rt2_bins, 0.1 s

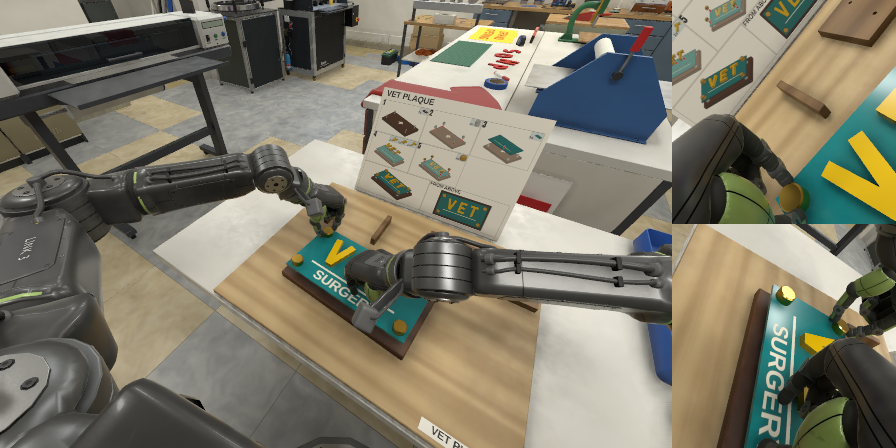R 360 96 71, 1 0 -100, 49 87 1, 19, tips 15 23 124, 15 70 125, 6 44 75, -10 40 66, -21 39 60. L 497 230 74, 0 1 -100, -87 49 0, 11, tips 14 -28 124, 15 -63 126, 7 -45 69, -10 -42 62, -21 -41 56. Base. Camera 94 33 528, 65 29 -70, 40 -92 0

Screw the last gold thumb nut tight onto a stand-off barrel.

0 128 128 128 128 128 128 210 128 128 128 128 128 128 128 128 128 128 128 128 128 128 128 128 128 128 128 128 128 255 128 128 128 129 129 128 128 128 128 128 128 128 128 128 128 128 128 128
